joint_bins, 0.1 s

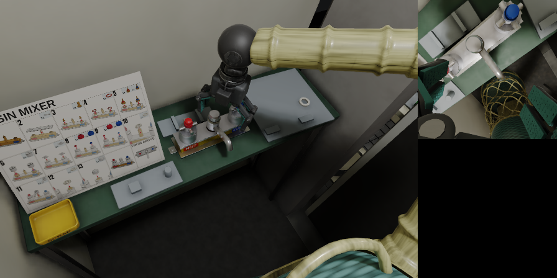R joints 155 28 46 113 -39 -72 98, 589 -78 194, 0 0 -100, -69 -72 0, 112. Torso joints 461. Base. Camera 147 155 832, 50 -22 -84, -29 -95 8

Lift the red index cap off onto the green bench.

126 125 129 126 129 129 128 164 128 128 128 128
